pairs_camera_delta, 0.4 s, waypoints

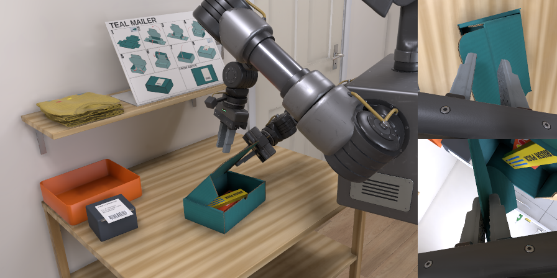R 93 72 1352, -77 55 -31, 61 78 -13, 7. L 42 20 1184, -20 92 34, -43 -39 82, 28. Camera 714, -6 -93 -37

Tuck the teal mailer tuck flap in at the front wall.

R: position x=+0 y=+1 z=+1 rotation rx=+0.0 ry=+0.2 rz=+0.0 grip=-7 | L: position x=+10 y=-4 z=+33 rotation rx=-0.9 ry=-9.6 rz=-13.7 grip=+40
